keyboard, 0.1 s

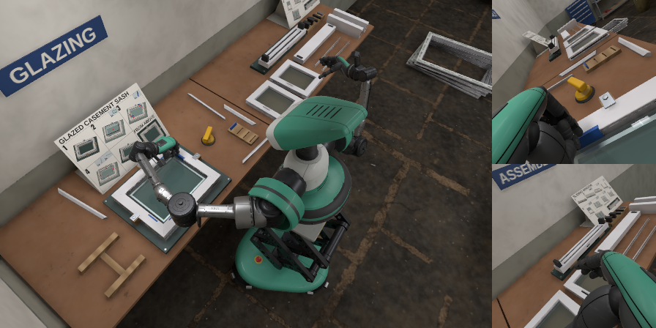R 401 960 1162, -84 52 15, 18 0 98, 96, tips 15 -12 123, 21 106 124, 4 106 125, -13 107 122, -28 104 102. L -251 1167 801, 24 96 16, -56 27 -78, 0, tips 21 -45 81, 17 -49 125, 6 -44 74, -10 -41 66, -22 -39 60. Base. Camera 1263, 4 84 54, 100 -5 0

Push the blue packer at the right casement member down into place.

L> f1
